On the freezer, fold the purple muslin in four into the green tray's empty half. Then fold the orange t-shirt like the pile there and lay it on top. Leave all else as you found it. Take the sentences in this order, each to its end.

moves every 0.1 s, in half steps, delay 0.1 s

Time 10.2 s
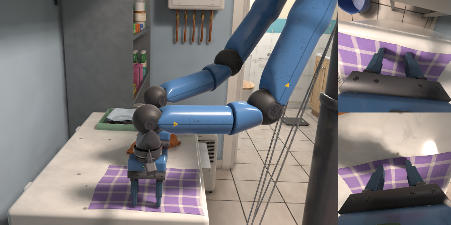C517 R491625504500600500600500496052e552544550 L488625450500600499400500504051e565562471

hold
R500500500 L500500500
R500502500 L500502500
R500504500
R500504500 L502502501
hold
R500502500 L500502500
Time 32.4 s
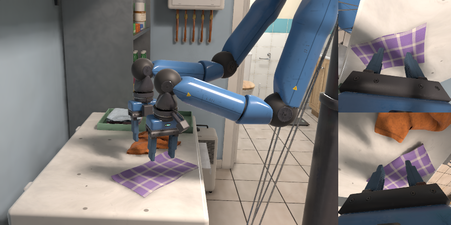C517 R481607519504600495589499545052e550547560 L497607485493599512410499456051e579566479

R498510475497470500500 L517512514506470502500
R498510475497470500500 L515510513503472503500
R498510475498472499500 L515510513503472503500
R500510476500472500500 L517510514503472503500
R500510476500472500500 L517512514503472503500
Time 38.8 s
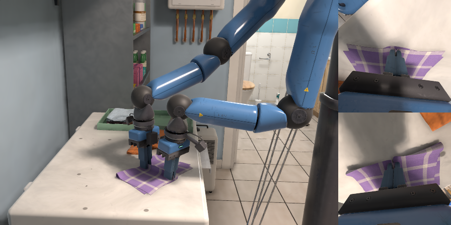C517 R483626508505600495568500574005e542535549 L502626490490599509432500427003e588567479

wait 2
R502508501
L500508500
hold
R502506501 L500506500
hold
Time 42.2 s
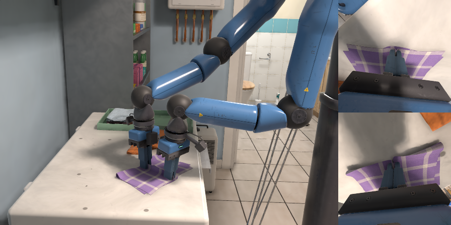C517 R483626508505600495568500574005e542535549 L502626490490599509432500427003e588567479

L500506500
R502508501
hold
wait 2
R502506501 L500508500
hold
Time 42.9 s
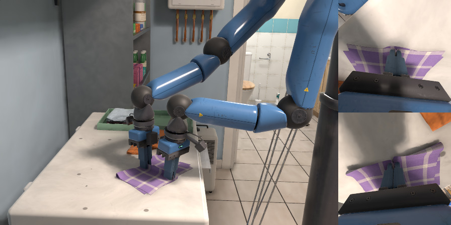C517 R483626508505600495568500574005e542535549 L502626490490599509432500427003e588567479

hold
R502508501 L500506500
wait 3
R502506501 L500508500
hold
hold
R500496503 L500498500
R500488503 L500490500
R499480502 L500482500503500500500
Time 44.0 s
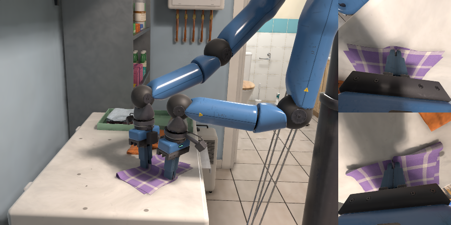C517 R483625508505600495568500574005e542536550 L502625490490599509432500427003e588567479

R502476501 L502478501
R502476501 L503476500
R502478501 L501476498
R502478501 L500478500
R500480500 L500480500
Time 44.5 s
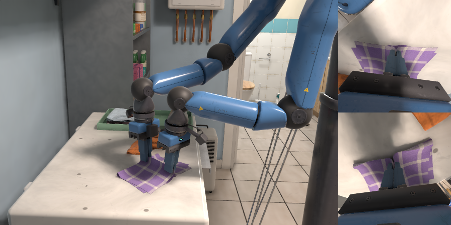C517 R483618508505600495568500574005e546540552 L503619490490599510432501427003e588567479

R500488500
L500496500
hold
L500500500
R500498500 L500498500
R500490500 L500490500
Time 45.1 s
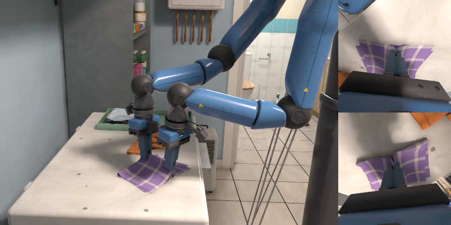C517 R483617508505600495568500574005e546541552 L503617490490599510432501427003e588567479

R500480500 L500480500
R500474500 L500476500
R500474500 L500474500
R501476498 L500474500
R501476498 L500476500497500500500
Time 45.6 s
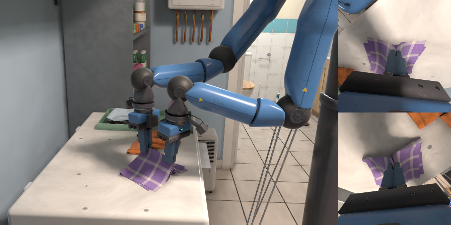C517 R483611508505600495568500574005e547542553 L502611490490599510432501427003e587567479

R498476499 L500476500
R500478500 L503478500
R500486500 L500486500
hold
R500498500
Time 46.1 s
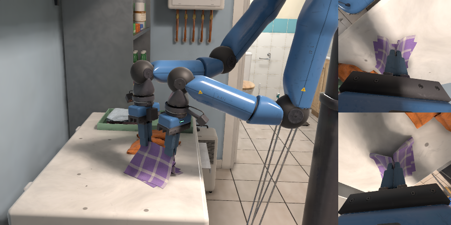C517 R483606508505600495568500574005e548542553 L502606490490599509432500427003e586567480

hold
hold
L502508501
L503516503
L506518502
L506518502502498501500
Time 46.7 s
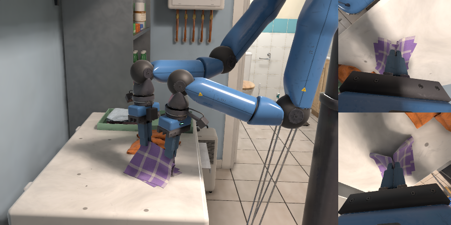C517 R483606508505600495568500574005e548542553 L503609490490599509432500427003e587567479

L503518503
L503516503500500500540
L502510501
hold
hold
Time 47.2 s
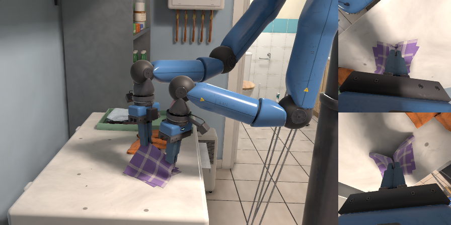C517 R483606508505600495568500574005e548542553 L503612491489599509433500426003e588567479

hold
hold
hold
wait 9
L503502503500500500514
L506502505
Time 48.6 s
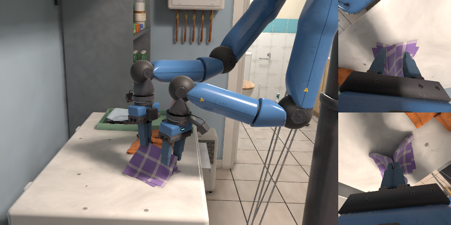C517 R483606508505600495568500574005e548542553 L503612491490599509433500426043e588567479

L506502505
L503504505
L503508505
L503510503
L503510500
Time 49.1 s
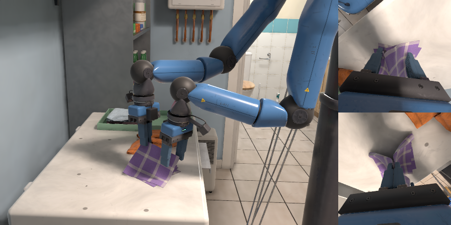C517 R483606508505600495568500574005e548542553 L505614492490599509433500426057e590567479

L502510501
L502514501
L502516501
L500518500
L500516500
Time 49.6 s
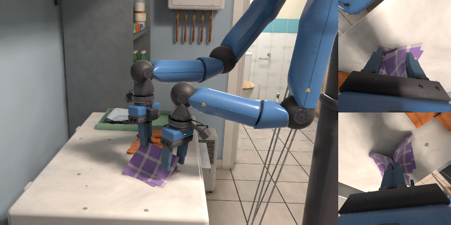C517 R483606508505600495568500574005e548542553 L505618492490599509433500426057e590567479

L500510500
hold
hold
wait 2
L498498499500502500481
L497498497
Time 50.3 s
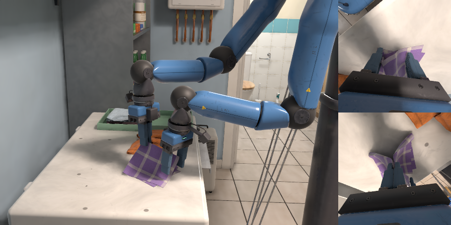C517 R483606508505600495568500574005e548542553 L505620492490599509432500426057e590567479

L497498497
L500498497500500500464
L500498497
hold
L498498499
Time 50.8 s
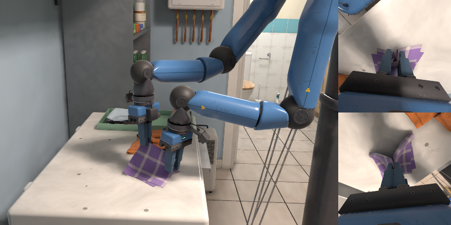C517 R483606508505600495568500574005e548542553 L504619492490599510432500427019e590567479

L498498499500500500490
L498498499500500500490
L500500500500500500493
L500500500500500500493
hold
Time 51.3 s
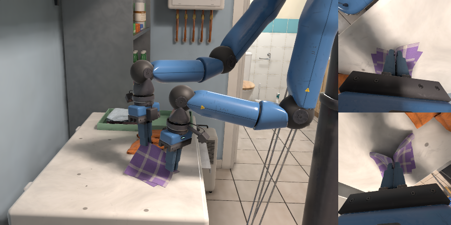C517 R483606508505600495568500574005e548542553 L504619491490599510432500427007e589567479

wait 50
L500498500
hold
hold
hold
hold
R503492500497498500500 L498484496496500499500
R504482501496498502500 L497470495
R504478501497500503500 L495466496494498500500
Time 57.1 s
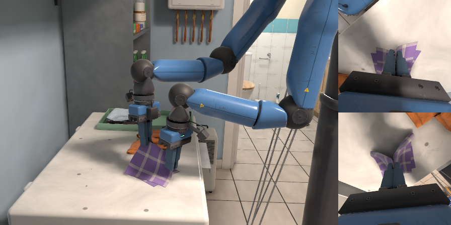C517 R483604508505600494567501574005e549544554 L503616491490599508432499427007e588567479

R504478501497500503500 L497466497492498501500
R506472505493504505500 L500458500492504503500
R509464508492508506500 L503452503493508505500
R511460509492508509500 L505452504492508506500
R512462510492508509500 L505454504492508509500
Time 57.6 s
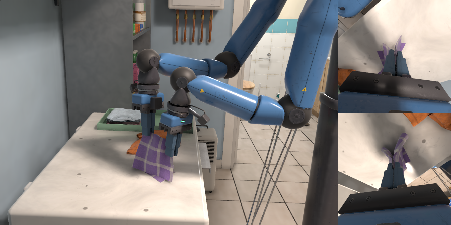C517 R485596509498599488570510571005e554549558 L503604491486599501430491430007e588567480

R515472516493510505500 L506464508493510508500
R517482517495514506500 L508478512495514506500
R518486519495516506500 L508484512495516506500
R520486520495516506500 L508484512495516506500
R520486523495516506500 L508484512495516506500
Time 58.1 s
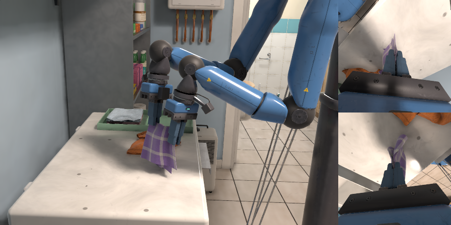C517 R490590514490598483578518560005e562555563 L505598494480598498422482440007e591568480

R520486523496516505500 L509482514495516506500
R520486523496516505500 L509482514495516506500
R520486523496516507500 L508484515496516507500
R522490530498516506500 L509490521498516506500
R525492535498518506500 L511492530499518504500
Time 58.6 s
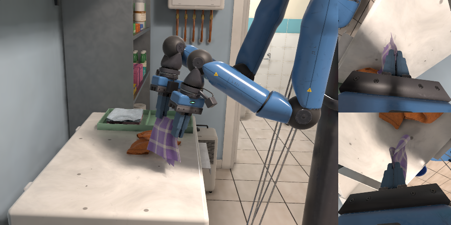C517 R496586521482597482585525547005e570560569 L508593498473596497415475453007e594568479

R527494539498518506500 L511494536499518504500
R527496542499518504500 L511494536498518506500
R527496542499518504500 L512494535498518506500
R527494539499518504500 L512494535499518504500
R527494539499518504500 L511494536499518504500
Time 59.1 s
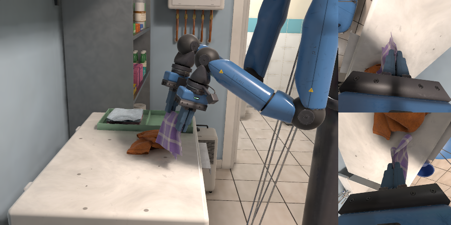C517 R503585532474595484590530531005e581565576 L511592508469595500410470469007e597568478

R527496542499518504500 L511494536498520506500
R527496542499518504500 L512494535498520506500
R528494541499518504500 L514496536499518504500
R526496544499516504500 L513498540500514503500
R523500549499512502500 L512498547502512501500
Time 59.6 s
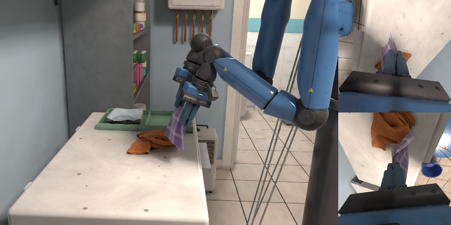C517 R511584544467594487593535515005e593567582 L514591518465593504407466485007e598568478

R522500551500512500500 L512498550500512500500
R523500549501512498500 L514500552500512500500
R523500549501510498500 L514500552501512498500
R525500551500510500500 L513498549501512498500
R525500551500512500500 L513498549500512500500
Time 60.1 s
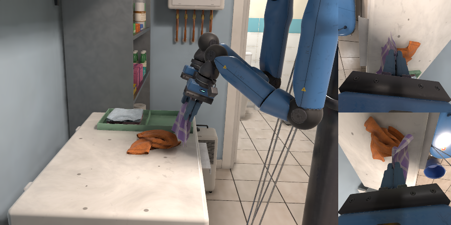C517 R516584556467594490594534507005e600568586 L518591530466594508406466494007e595568479

R522500551500512500500 L515500550500510500500
R517500554500508500500 L509500553500508500500
R510500556 L505500555
R507500556503504500500 L504498556502504501500
R507500556 L504500556
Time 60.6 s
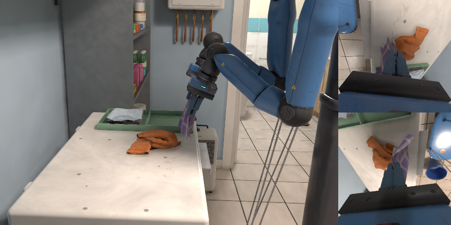C517 R521584572466594493594534499005e611567588 L521591546466593511406465502007e590567486

R507500556500504500500 L504500556501504498500
R507500553 L504498551
R504500532 L502498531
hold
L500500500
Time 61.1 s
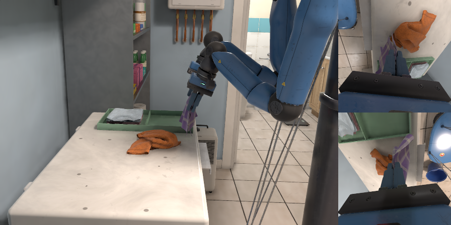C517 R523584583466594493594534497005e613567586 L521591557467594511406466503007e586566492

hold
R500498500
hold
hold
hold
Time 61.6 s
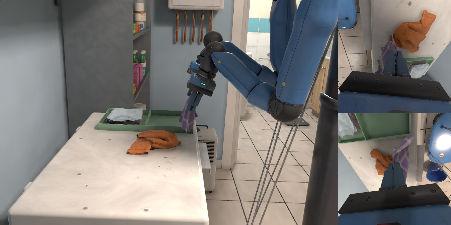C517 R523584583466594493594534497005e613567586 L521591557467594512406466503007e586566492

hold
hold
hold
B500497500
B500490500
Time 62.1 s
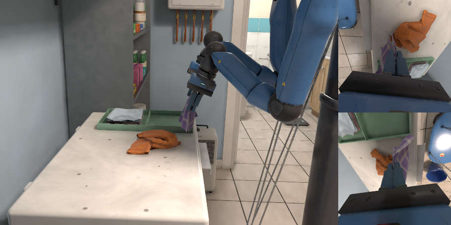C517 R523584583466594494594534497005e613567587 L521591557467594512406466503007e586566492

B500479501
B500469501
B500460501
B500454501
B500451501
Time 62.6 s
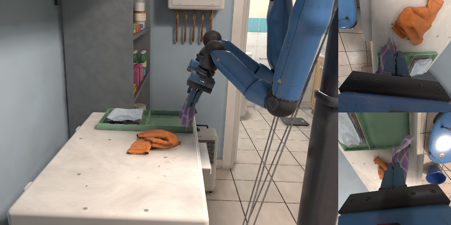C517 R523584601466594494594534498005e614567605 L522591574467594512406466503007e587566509

B500450501
B501451502
B501455502
B500461501
B500468500
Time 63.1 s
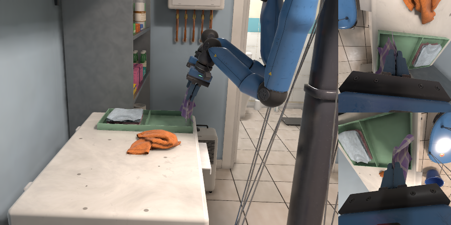C517 R524584626466594493594534498005e614567630 L523591600467594511406466502007e588566535

B500476500
B500486501
hold
hold
hold
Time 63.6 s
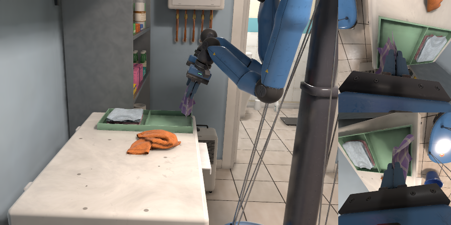C517 R524584633466594493594534498005e614567637 L523591607466594511406466502007e588566542

hold
hold
hold
B500500500
hold
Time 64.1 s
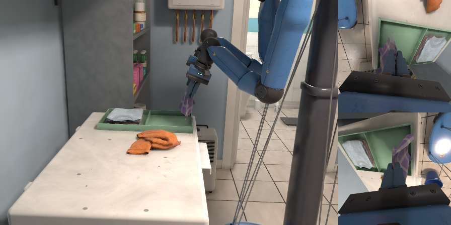C517 R524584633466594493594534498005e614567637 L523591607466594511406466502007e588566542

hold
hold
hold
hold
R493508508500502497500 L495508506500500497500
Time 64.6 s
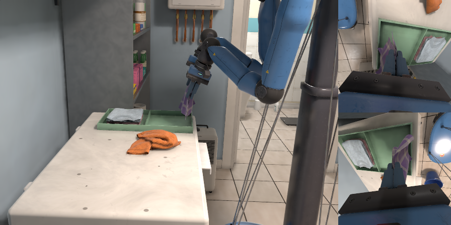C517 R524584632466594493594534498005e614567637 L523591606467594511406466502007e588566542

R488518511501502493500 L488518511499502492500
R485522511501502490500 L485520511499502492500
R485522511501502490500 L485520511499502492500
R489522509499502489500 L491524511499502489500
R495526512499502489500 L495526512501500487500
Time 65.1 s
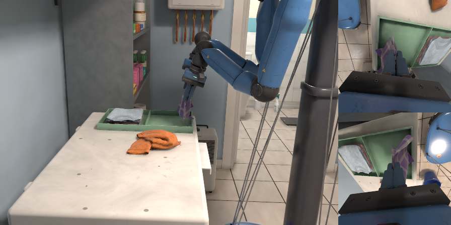C517 R521589635474596494597526497005e608567637 L520596609475596511403474504007e584565545

R499528513501500487500 L498528511501500487500
R499528510499500486500 L496528510501500487500
R492524506499500489500 L492524506499500489500
R485520502501500490500 L486520501499500489500
R482518500501500490500 L484518500501500490500
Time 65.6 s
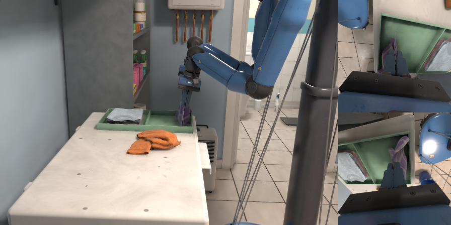C517 R519597638485599493599515496005e602568637 L518603611486598511401486504007e580564549

R482518500501500490500 L483520501499500492500
R480520501499500492500 L480520501499500492500
R480520501499500492500 L479520500499500492500
R479520500499500492500 L479518500499500492500
R479522500499500492500 L479520500499500492500
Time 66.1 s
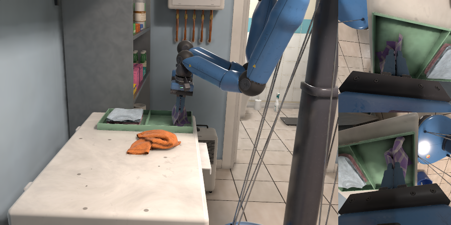C517 R513602638494600493600506496005e593567637 L512609611495599510400494504007e574561552

R477522502499500492500 L477520502501500490500
R476520500499500492500 L476520500501500490500
R476522500499500492500 L477518502501500493500
R476524500499500492500 L479518500499500492500
R475522502499500492500 L480518499499500492500
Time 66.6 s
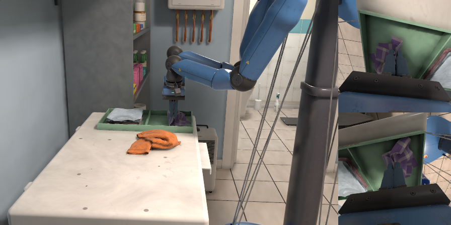C517 R507609638503600492600497496005e583566638 L506615612504599510400503504007e566558555

R473522500501500490500 L479518500499500492500
R473524500502500491500 L479518500499500492500
R473524500501500493500 L480516501499500492500
R473524500499500492500 L482514500499500492500
R476524500499500492500 L483512501501500490500
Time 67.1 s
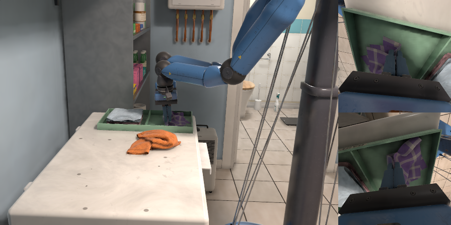C517 R499616638512599493599488496005e572562638 L500620612512599509401512504007e557552559

R476524500499500492500 L483512501501500490500
R473524500499500492500 L484512500499500492500
R473524500499500492500 L484512500499500492500
R476522500501500493500 L484510500501500493500
R486514501 L490504499
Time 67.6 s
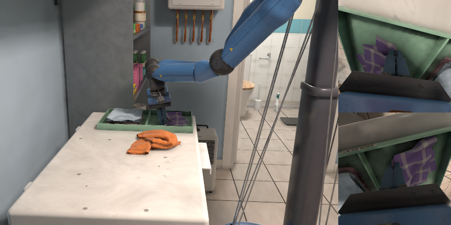C517 R492622638520598492598480497005e560557639 L496623612521597510402520504007e548544563

hold
R502500501500500500500
hold
R500500500
R500502500500500500516 L500502500498500499514
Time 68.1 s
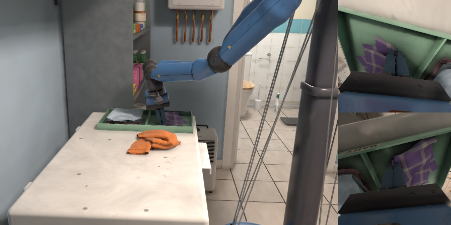C517 R492623638520598492598479497005e559557639 L496623612521597510402520504007e547543563

R498502499
L500502497
R500500497
hold
hold
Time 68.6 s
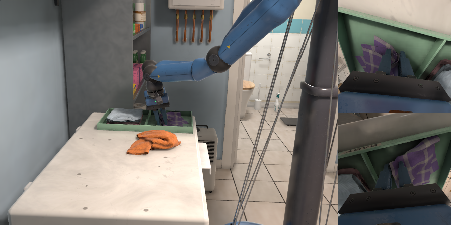C517 R491623638520598492598479497021e559556639 L495624612521597509402521504021e547543564

R498498499500502500500 L497498497
R494496498499502502500 L484494500
R487492499499500504500 L473490500500500503500
R483490501 L466488500500498506500
R484486500500500506500 L467486501500498506500
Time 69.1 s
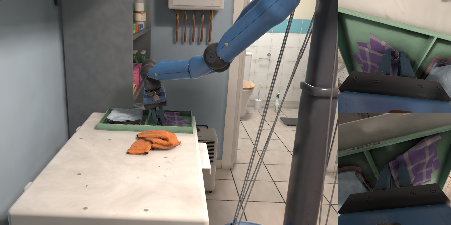C517 R489622638519598492598481496021e558556639 L491622612520598509402520504021e544540565

R490476499501500508500 L477474502501500508500
R497466500501500511500 L489462501499502513500
R500462500501500514500 L496458499501500514500
R504460501501500514521 L500456500501500514521
R519458509501500514500 L517456502500500516500
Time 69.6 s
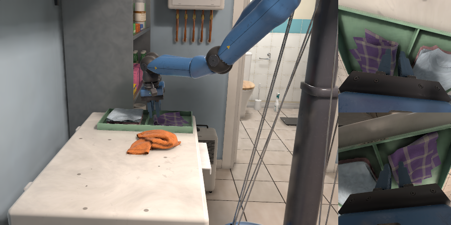C517 R488613638508599492600492496021e563559639 L487612612508599510400508503021e548545562

R535456517501500514500 L534456506500500516500
R544454522500500516500 L544458507501500514500
R547452522500500516500 L547456507501500514500
R547454522501500514500 L547456507498500514500
R541458520499500513500 L543460506499500513500
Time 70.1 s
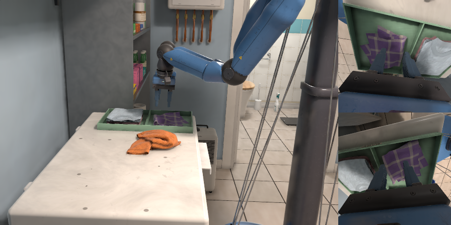C517 R499600643493599493600507496042e579565639 L498600613494599510400493503042e563555558

R525474511499500507500 L524476503
R507492504 L507494501500500503500
hold
hold
hold
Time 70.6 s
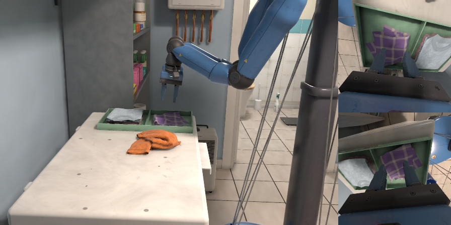C517 R502597645489599493599510496042e583566639 L501597614490599510401489503042e566557557

hold
R503498500
hold
hold
hold
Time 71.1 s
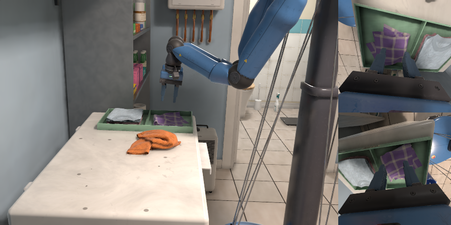C517 R502597645489599493599510496042e583566639 L501597614490599510401489503042e566557557

R504500493501514498488 L500500482500504500484
R509502487501526498500 L503498463498508499500
R513504485501532498500 L505498454498510499500
R513502485501532498500 L505498454500510500500
R512504484501532498500 L505500454500508500500
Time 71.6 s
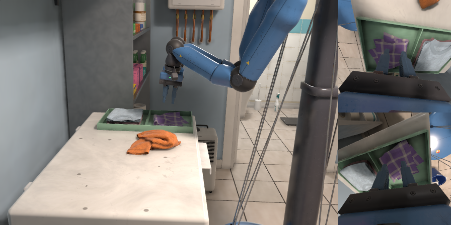C517 R504598642490599496596509474030e585566638 L502597605491599511401490510026e568559552

R510504485501532498500 L503500457500508500500
R510504485500532497500 L503500457497510500500
R510504485500532497500 L503498457497510500500
R512504486501530498500 L504500456498508499500
R513504485501532498500 L503500457500508500500
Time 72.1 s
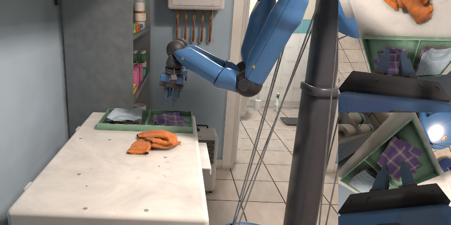C517 R507599638491600500584508447030e588567637 L502597593492599510402490519026e572562546

R511510481500534497500 L503500466498508499500
R508518478498534496500 L501502477498506499500
R507522477497534497500 L502504483498504499500
R507520477497536497500 L502504483498504499500
R508520478498536496500 L500502482498506499500
